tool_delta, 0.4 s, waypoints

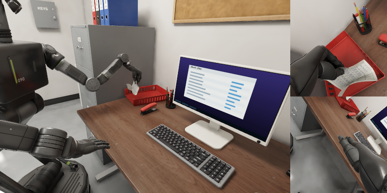R -216 469 437, 2 100 5, 39 -5 92, 29, tips 56 104 75, 27 143 97, 4 153 102, -18 145 97, -40 123 85. L -57 384 1198, 2 100 0, -93 1 -36, 0, tips 15 -36 126, 21 -50 126, 4 -50 126, -13 -47 122, -28 -49 109. Camera 1285, 1 39 92, 100 -2 0

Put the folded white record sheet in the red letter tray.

R500499500500500500499t499500500i500500500m500499501r501499501l500500499 L477509516500499493501t501483494i499508496m500504497r500500500l500500500
